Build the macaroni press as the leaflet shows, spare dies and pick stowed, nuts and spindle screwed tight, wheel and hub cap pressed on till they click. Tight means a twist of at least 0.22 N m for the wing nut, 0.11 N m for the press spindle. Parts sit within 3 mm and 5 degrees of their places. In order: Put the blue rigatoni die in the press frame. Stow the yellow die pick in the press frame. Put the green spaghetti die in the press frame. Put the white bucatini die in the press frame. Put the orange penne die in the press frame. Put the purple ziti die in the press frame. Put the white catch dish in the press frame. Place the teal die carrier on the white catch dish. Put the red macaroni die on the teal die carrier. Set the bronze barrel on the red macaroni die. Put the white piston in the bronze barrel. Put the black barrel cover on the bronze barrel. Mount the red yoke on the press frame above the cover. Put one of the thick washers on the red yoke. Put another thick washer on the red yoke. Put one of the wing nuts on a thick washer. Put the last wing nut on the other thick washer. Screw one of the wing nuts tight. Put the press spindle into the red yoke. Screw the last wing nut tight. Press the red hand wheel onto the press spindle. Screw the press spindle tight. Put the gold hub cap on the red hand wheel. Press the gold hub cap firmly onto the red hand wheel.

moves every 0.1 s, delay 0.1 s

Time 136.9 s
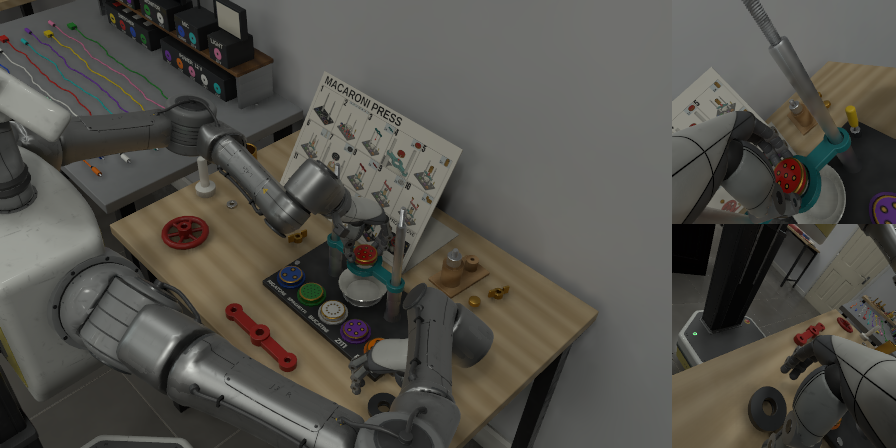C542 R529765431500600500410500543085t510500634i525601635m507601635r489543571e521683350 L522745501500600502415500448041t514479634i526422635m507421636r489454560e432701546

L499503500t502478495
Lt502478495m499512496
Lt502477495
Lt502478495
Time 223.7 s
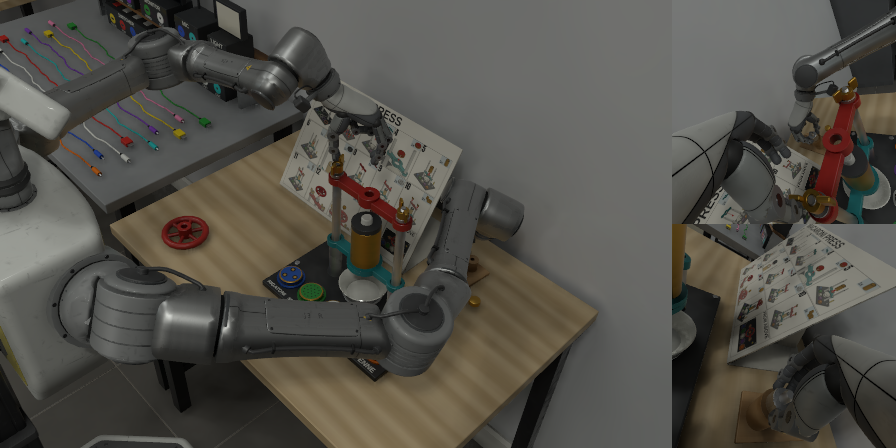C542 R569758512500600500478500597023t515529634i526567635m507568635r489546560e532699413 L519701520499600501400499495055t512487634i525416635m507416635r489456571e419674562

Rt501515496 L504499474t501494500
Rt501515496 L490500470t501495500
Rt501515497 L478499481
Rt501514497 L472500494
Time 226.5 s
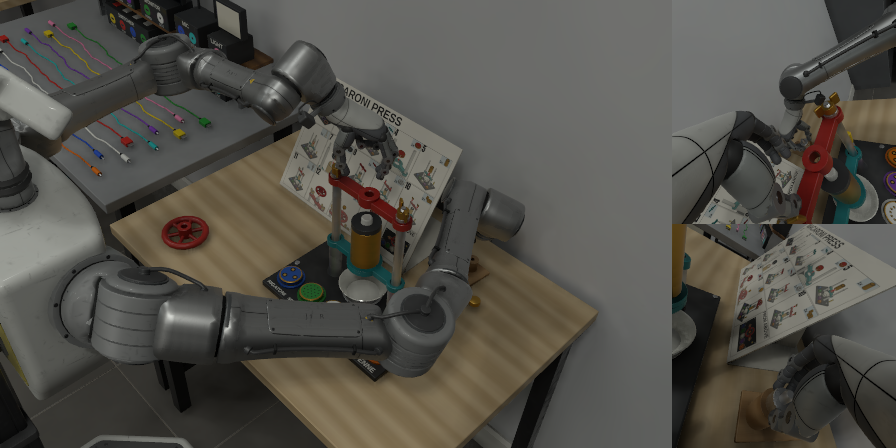C542 R569758512500600500478500597023t515529634i526567636m507568635r489546560e532699413 L516701510500600502400500496047t514479634i525416635m507416635r489456571e421675561

Rt500515497 L477500515t500503500e482501515
Rt500515496 L487500524
Rt500515496 L501500525t499504500
Rt500515496 L514499522t499504500
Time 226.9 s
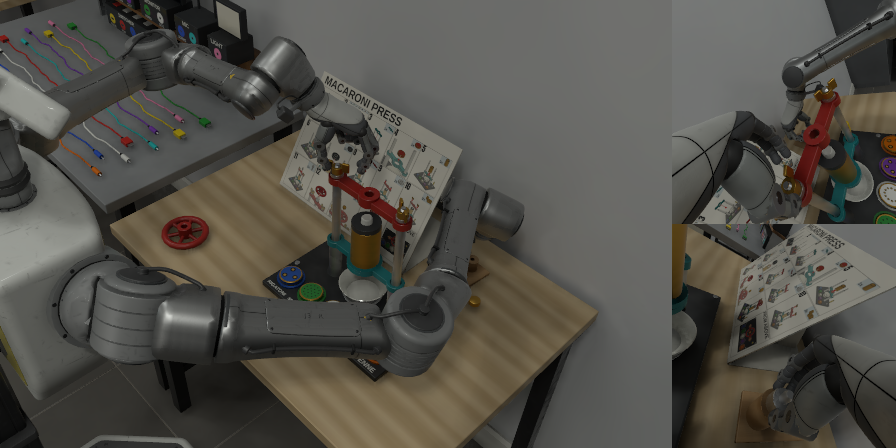C542 R569758512500600500478500597023t515529634i526567636m507568635r489546560e532699413 L510702518500600501400500495050t513482634i525416635m507416635r489456571e415676566

Rt500515496 L521499511
Rt500515496 L522499499
Rt500515496 L518499490t501497500
Rt500515496 L511499485t501494500
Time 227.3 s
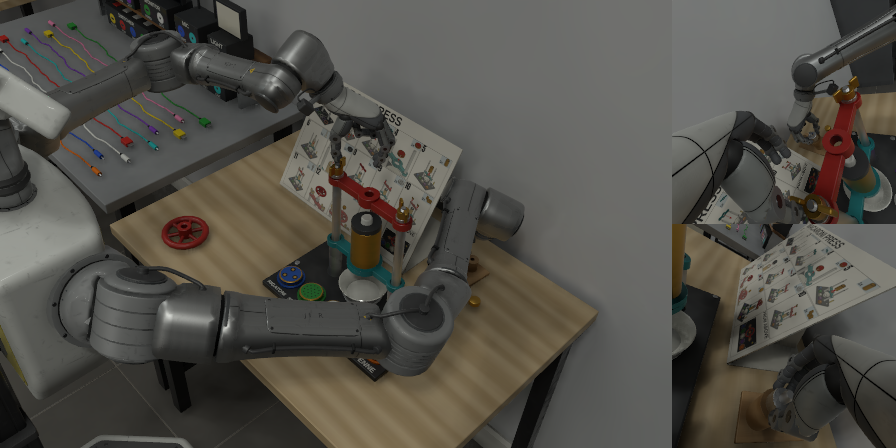C542 R569758512500600500478500597023t515529634i526567636m507568635r489546560e532699413 L519702520499600501400499495058t512491634i525416635m507416635r489456571e420675562

Rt500515496 L504499482t502490500
Rt500515496m499494498 L500499479t502487500
Rt501518495m499494498 L498499478t502486499
Rt501521494i499492497m500493497 Lt503485499
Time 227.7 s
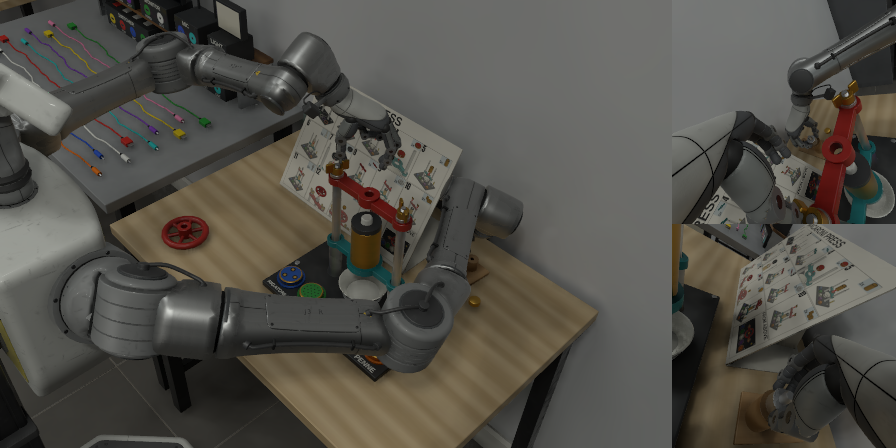C542 R568758513500600499477501597023t515528634i526566635m506567635r489546560e532699413 L520702519500600502400500498057t512489634i525416635m507416635r489456571e422675561

Rt501523493i499491497m500492497 Lt503484499
Rt501522494 Lt503484499
Rt501521494 Lt503483499
Rt500515496i498494498m500495498r499501500 Lt503484499i500497500m500497500
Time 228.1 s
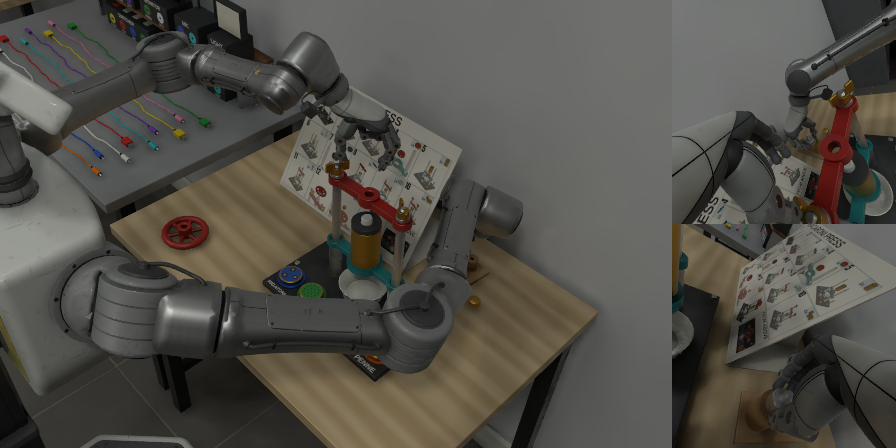C542 R568758513500600500478500597022t515528634i526566635m507567635r489546560e532699413 L520702519500600503400500500056t512488634i525416635m507416635r489456571e421675561

R499493496t500515496 L500500484t502486499i500495500m500496500
R499485496t500515496e501492506 L499500490
R500475496t500516496i499492498m500493498 L499500496t502486499
R500469497t500518495i499491497m500492497 L499500501t502486499
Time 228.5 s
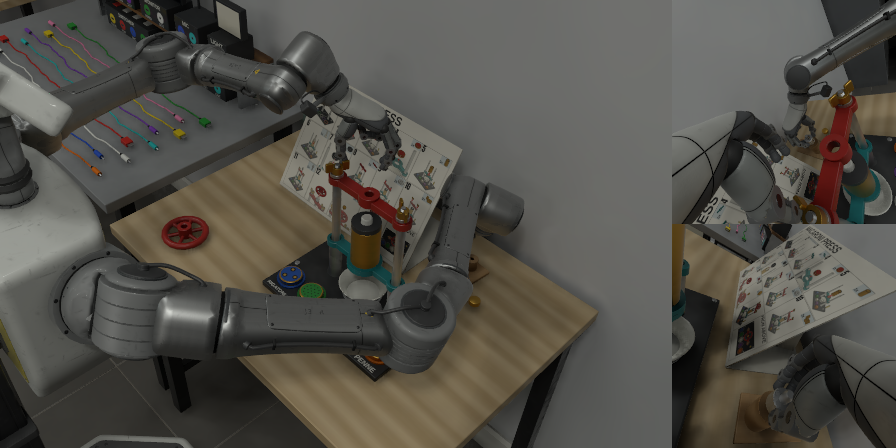C542 R568753512500600500478500597023t515529634i526567635m507568635r488547560e533696411 L520702519500600502400500499059t512487634i525412635m507412635r489456571e421675561

R499465498t500520494i499490496m499491496 L499495502
R496462499500501500500t500521494i498489496m499490496 L500486501
R490457499500503500500t500521494i498491497 L498479501
R481453497500506500500t500521494e504476489 L493475501500499500500t501493499
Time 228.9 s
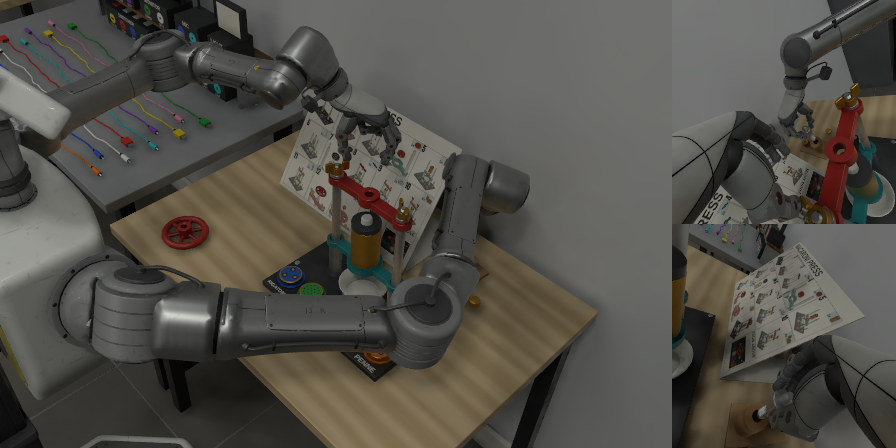C542 R567737511500600500480500598021t515529634i526565635m506568635r488547560e534689409 L520697520500600501400500497049t514477634i525412635m507412635r489456571e420673562

R473451495500508500500t500521494 L481481509500502500500t499503500
R469452495500508500500t500521494m500489495 L467490520500507500500t498510501e469499522
R468454496500509501500t500521494 L458503527499510500500t498511501
R468455496499509501500t500521494 L456515528499512500500
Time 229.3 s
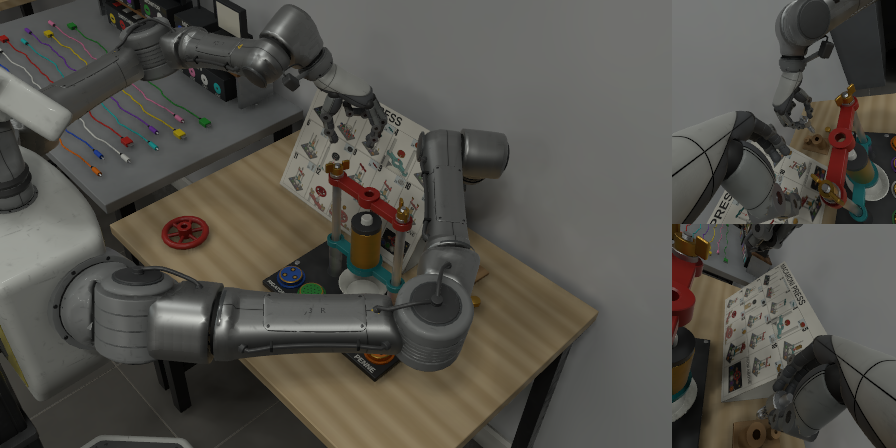C542 R555717510500600500492500600021t515529634i526565635m506569636r488547560e535678401 L508693527500600502400500505055t513483634i525412635m507412635r489456571e409671570

R468455495500509500500t500520494 L456524524499513500500
R468455495500509500500t500520494 L457529520500513501500
R468455494500510501500t500520494 L458531516500513501500
R468455493500509501500t500520494i499493498e498476499 L459533514499513501500
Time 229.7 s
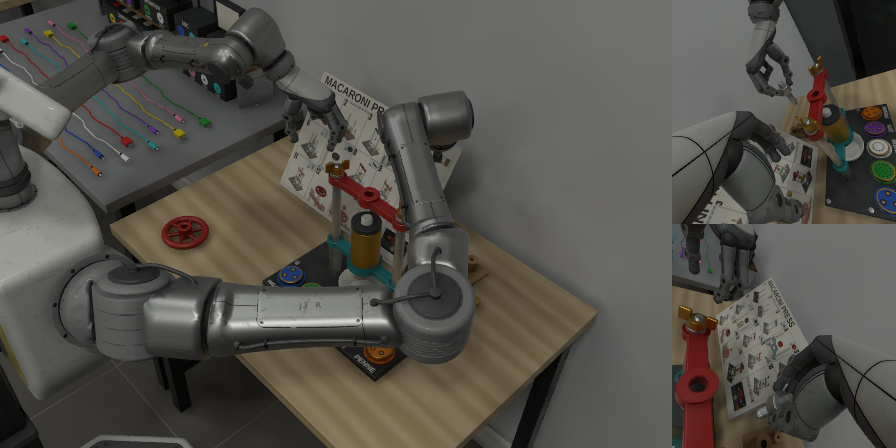C542 R542698508500600500507500600021t515529634i526565635m506569636r488547560e535668396 L490705537501600501403500524058t513486634i525411635m507412635r489456571e389681579

R465459491500509500500t500520494e497475498 L458534512499513501500
R462464489499509500500t500520494m500488495e497478497 L458534510500513501500
R463478488500507501500t499520494i498493498e497485497 L458534509500513501500
R469493489500505501500t499520494e499495495 L458533508499513500500
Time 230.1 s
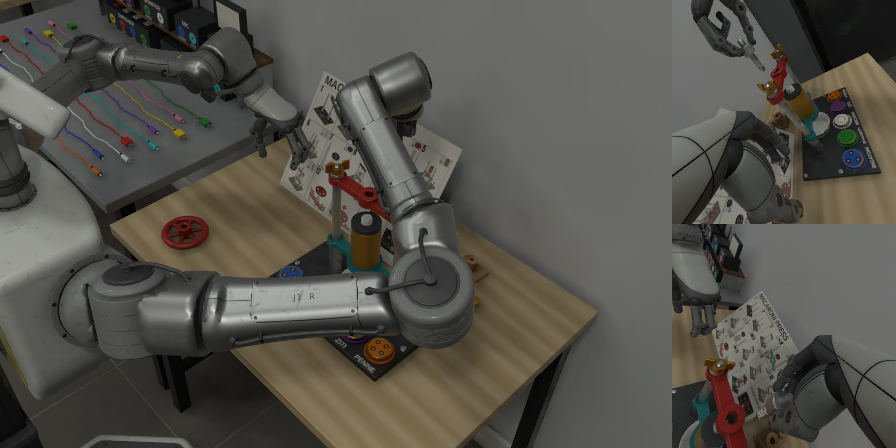C542 R526684503501600501519499598021t515529634i526565635m507569636r488547560e533659393 L473720541501600501409500542058t513486634i525411635m507412635r489456571e370689582

R480506492499503501500t499520494e500501499 L458533506499512500500
R491511496t499520494 L458532506500512501500
R497511499500500500500t499520494 L457532505500512501500
R500504499500500500500t499520494 L456531504500511501500
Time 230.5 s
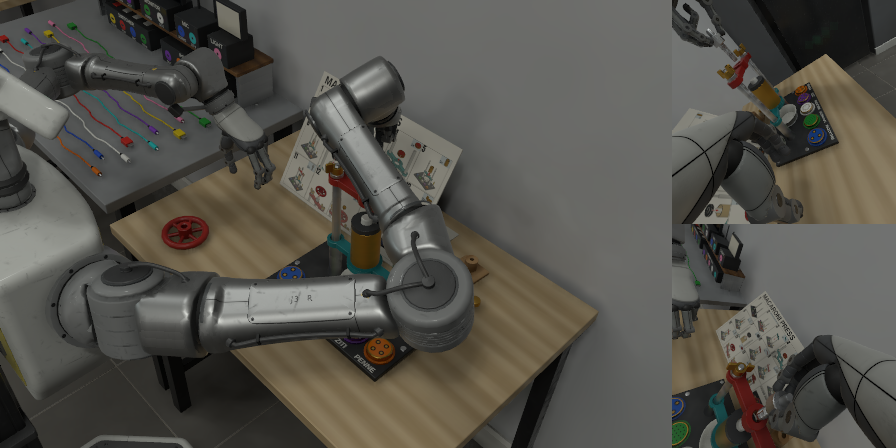C542 R521688502500600500522500598021t515529634i526565635m507569636r488547560e533660392 L455734544501600501419501558058t513486634i525411635m507412635r489456571e351694582

R499499499t499520494 L456530504500511501500
Rt499520494 L456530504500511501500
Rt499520494 L456531503499510501500
Rt499520494 L456531503499510501500
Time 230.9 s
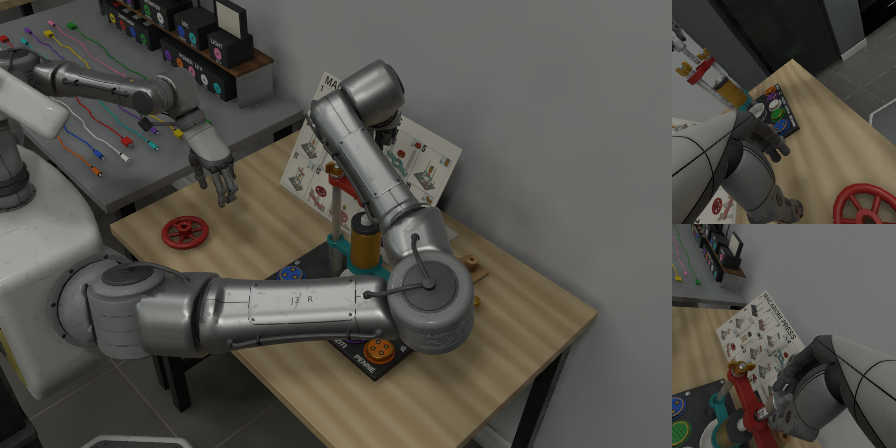C542 R521688501500600500522500598021t515529634i526565635m507569636r488547560e533660392 L436748546501600500429500571058t513486634i525411635m507412635r489456571e333694579

R500499499t499520494 L460529503500509501500
Rt499520494 L467527502501508501500
Rt499520494 L478524500500505501500e488500496
Rt499520494 L490518500500502500500e496503498
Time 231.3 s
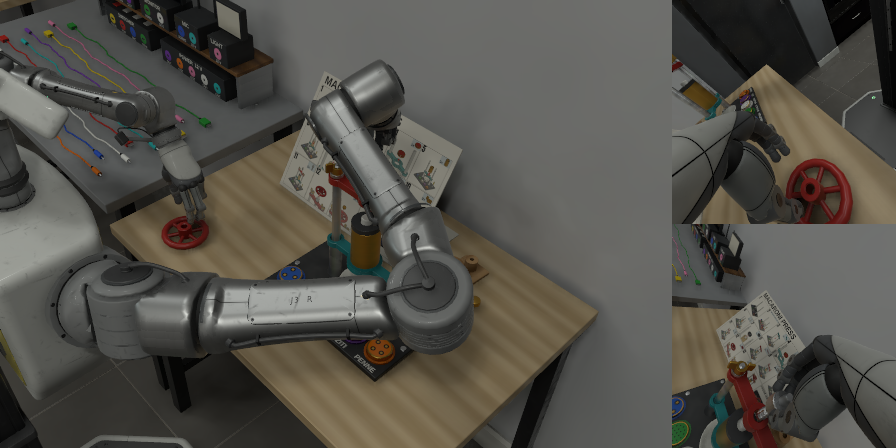C542 R521688501500600500522500598021t515529634i526565635m507569636r488547560e534660392 L421760548500600500438500578058t513486634i525412635m507412635r489456571e322693575

Rt499520494m499488494 L497511500
Rt499520494 L500504499
Rt499520494
Rt499520494
